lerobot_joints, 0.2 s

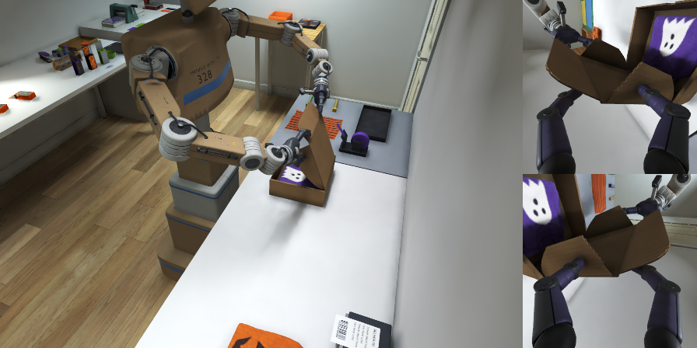R joints 73 44 -92 78 -15 36 60, 512 -117 259, 21 92 -32, 4 32 95, 68, tips 0 -47 147, 0 38 144. L joints 74 41 -89 84 -23 25 65, 504 83 257, 22 -88 -41, -13 39 -91, 84, tips 0 51 145, 0 -49 147. Torso joints 569. Base. Camera 734 -1075 947, -29 71 -64, 93 38 0
{"right_j1.pos": 73.1, "right_j2.pos": 43.7, "right_j3.pos": -91.9, "right_j4.pos": 78.1, "right_j5.pos": -15.2, "right_j6.pos": 36.3, "right_j7.pos": 60.5, "right_grip.pos": 54, "right_thumb_x.pos": 0.0, "right_thumb_y.pos": -47.3, "right_thumb_z.pos": 146.7, "right_index_x.pos": 0.0, "right_index_y.pos": 37.8, "right_index_z.pos": 144.2, "left_j1.pos": 74.2, "left_j2.pos": 41.0, "left_j3.pos": -88.7, "left_j4.pos": 84.0, "left_j5.pos": -22.8, "left_j6.pos": 25.0, "left_j7.pos": 65.2, "left_grip.pos": 67, "left_thumb_x.pos": 0.0, "left_thumb_y.pos": 51.0, "left_thumb_z.pos": 145.3, "left_index_x.pos": 0.0, "left_index_y.pos": -49.4, "left_index_z.pos": 146.7, "t1.pos": 569.5, "forward.pos": 0.0, "left.pos": 0.0, "turn_left.pos": 0.0}

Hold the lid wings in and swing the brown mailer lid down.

{"right_j1.pos": 70.7, "right_j2.pos": 43.4, "right_j3.pos": -90.7, "right_j4.pos": 77.1, "right_j5.pos": -12.9, "right_j6.pos": 37.9, "right_j7.pos": 60.2, "right_grip.pos": 56, "right_thumb_x.pos": 0.0, "right_thumb_y.pos": -49.8, "right_thumb_z.pos": 145.7, "right_index_x.pos": 0.0, "right_index_y.pos": 37.1, "right_index_z.pos": 144.2, "left_j1.pos": 72.8, "left_j2.pos": 41.1, "left_j3.pos": -88.1, "left_j4.pos": 84.2, "left_j5.pos": -21.2, "left_j6.pos": 25.2, "left_j7.pos": 64.6, "left_grip.pos": 66, "left_thumb_x.pos": 0.0, "left_thumb_y.pos": 50.1, "left_thumb_z.pos": 145.5, "left_index_x.pos": 0.0, "left_index_y.pos": -49.8, "left_index_z.pos": 146.7, "t1.pos": 569.5, "forward.pos": 0.1, "left.pos": 0.2, "turn_left.pos": 0.0}
